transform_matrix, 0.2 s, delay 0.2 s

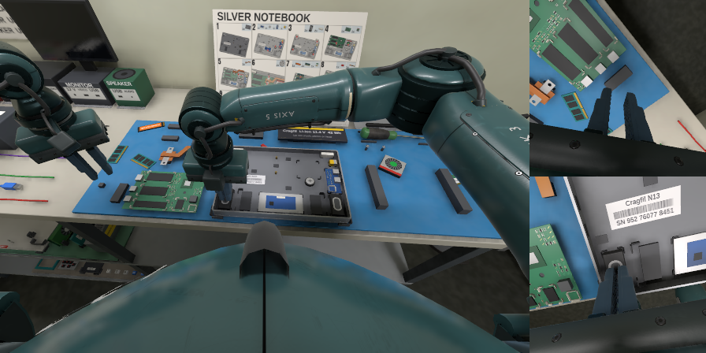R 371 87 43, 1 -1 -100, -6 -100 1, 4. L 394 345 97, 0 0 -100, -51 86 0, 18. Base. Head 0 52. Camera 106 0 440, 62 0 -78, 0 -100 0
right matrix: 0.998 -0.059 0.006 0.371 -0.059 -0.998 -0.005 0.087 0.006 0.005 -1.000 0.043; gripper: 0.004
left matrix: -0.858 -0.513 -0.001 0.394 -0.513 0.858 0.003 0.345 -0.001 0.003 -1.000 0.097; gripper: 0.018
base: 0.000 0.000 0.000
head: -0.001 0.899

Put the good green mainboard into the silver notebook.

right matrix: 0.998 -0.059 0.010 0.376 -0.059 -0.998 -0.004 0.023 0.010 0.004 -1.000 0.077; gripper: 0.007
left matrix: -0.970 -0.243 0.001 0.383 -0.243 0.970 -0.004 0.257 0.000 -0.004 -1.000 0.086; gripper: 0.023
